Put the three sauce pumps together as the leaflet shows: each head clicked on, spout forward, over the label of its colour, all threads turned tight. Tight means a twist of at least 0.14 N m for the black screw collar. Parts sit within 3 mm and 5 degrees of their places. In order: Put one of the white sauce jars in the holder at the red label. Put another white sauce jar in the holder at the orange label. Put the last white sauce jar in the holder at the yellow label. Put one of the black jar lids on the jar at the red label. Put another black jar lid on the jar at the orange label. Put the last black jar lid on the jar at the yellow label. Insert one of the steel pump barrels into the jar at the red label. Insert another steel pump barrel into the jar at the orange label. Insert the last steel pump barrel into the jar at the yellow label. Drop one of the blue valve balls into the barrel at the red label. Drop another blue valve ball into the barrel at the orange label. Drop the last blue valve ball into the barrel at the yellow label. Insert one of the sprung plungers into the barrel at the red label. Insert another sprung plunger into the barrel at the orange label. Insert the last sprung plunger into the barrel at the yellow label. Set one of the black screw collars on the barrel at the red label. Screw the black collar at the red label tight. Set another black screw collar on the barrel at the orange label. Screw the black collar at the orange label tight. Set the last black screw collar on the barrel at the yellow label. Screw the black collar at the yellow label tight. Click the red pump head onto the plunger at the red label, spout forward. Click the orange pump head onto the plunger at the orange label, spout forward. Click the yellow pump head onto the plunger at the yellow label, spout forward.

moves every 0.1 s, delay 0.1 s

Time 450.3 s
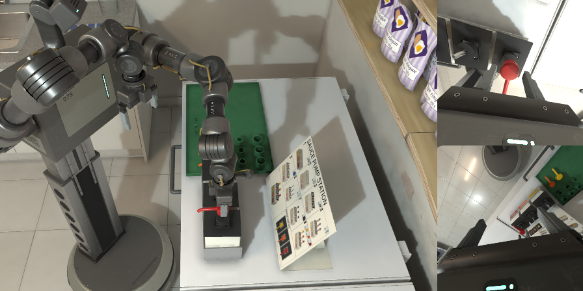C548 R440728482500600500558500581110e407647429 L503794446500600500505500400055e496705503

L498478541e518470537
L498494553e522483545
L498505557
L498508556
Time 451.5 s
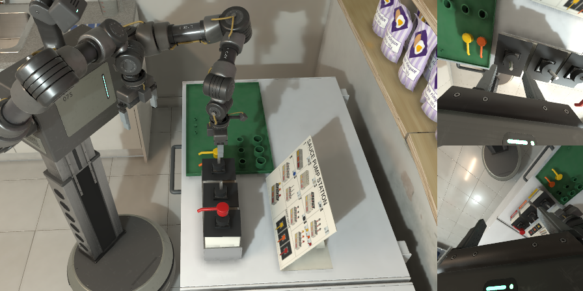C548 R440728482500600500558500581110e407648429 L501794509501600500505500400055e515697559

L498531542
L498541535
L499546530
L499549526
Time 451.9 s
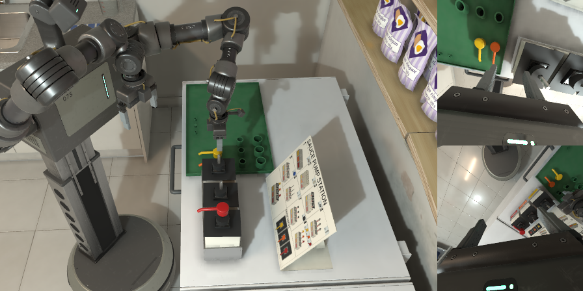C548 R440728483500600500558500581110e407648429 L500808526500600500505500400055e515707575

L499550524
L499551522
L499551520
L499550518
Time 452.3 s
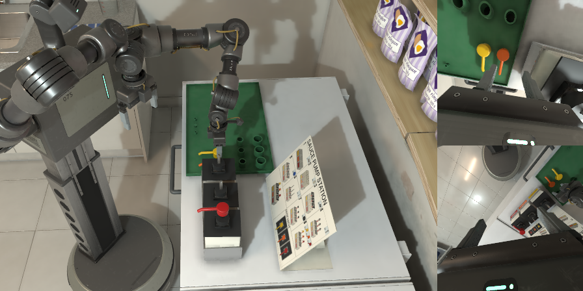C548 R440728482500600500558500581110e407648429 L500829536500600501505501400055e514721583

L499543513
L500532508
L500517503
hold
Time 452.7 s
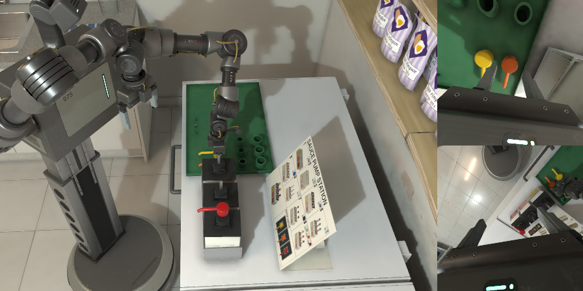C548 R440728482500600500558500581110e407648429 L500846541500600501505501400055e512733585

hold
hold
hold
L500500500500501500500
L500504500
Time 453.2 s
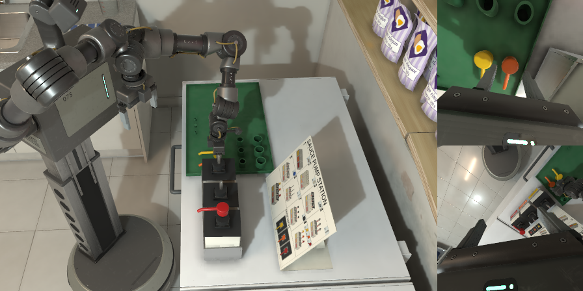C548 R440728482500600500558500581110e407648429 L500846541501600500505500400055e511734585

L499511500
L499518500e496517500
L499522500e494522501
L500521500e495518499
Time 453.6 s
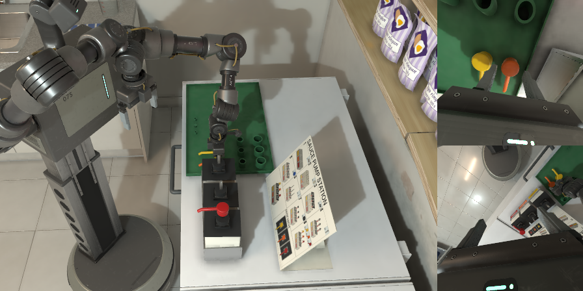C548 R440728482500600500558500581110e407648429 L499850541500600500504500400055e511737584

L500515500e498510497
L500508499
L499503500
hold
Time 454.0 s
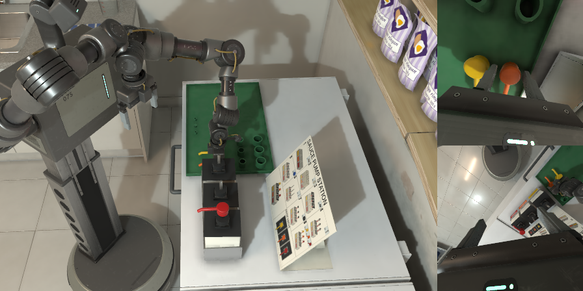C548 R440728482500600500558500581110e407648429 L500857541500600501504501400055e510743583

L499500500500500500475
hold
L500500500
hold
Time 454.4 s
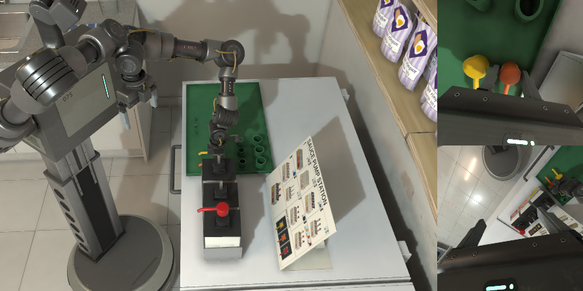C548 R440728482500600500558500581110e407648429 L499857541500600500504500400041e509743583

hold
hold
L500487500
L500472500
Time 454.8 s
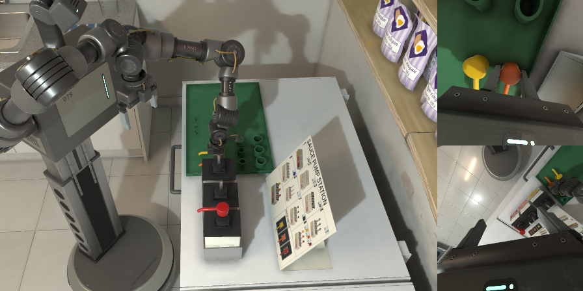C548 R440728482500600500558500581110e407648429 L499857541500600501504501400040e509743583

L500457497
L499448494
L500444487e507466497
L501445480
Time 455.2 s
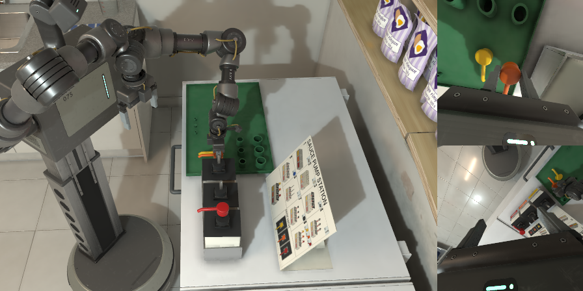C548 R440728483500600500558500581110e407648429 L499838540501600500504500400040e511734587

L501447475
L501448472
L501449471
L501450471
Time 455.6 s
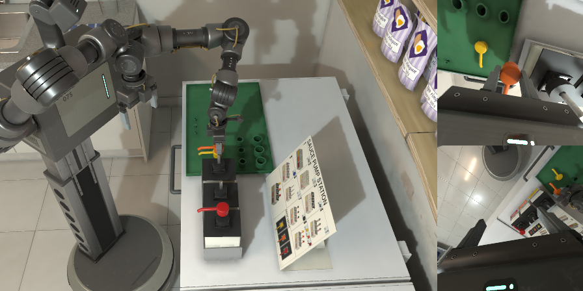C548 R440728482500600500558500581110e407648429 L500817529501600500504500400040e514721582

L500451469500500500500e504459472
L500454466e502455468
L501464458e500465459
L502477451
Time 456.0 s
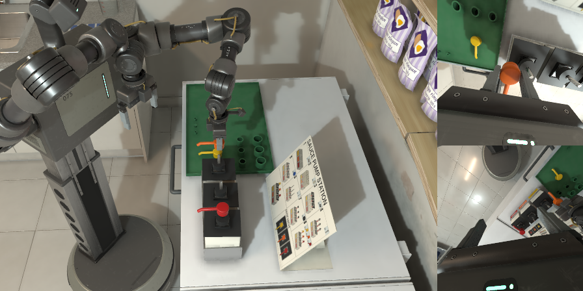C548 R440728483500600500558500581110e407647429 L500797516501600500504500400040e515705571

L502489444
L502497442
L502501441
L502502443
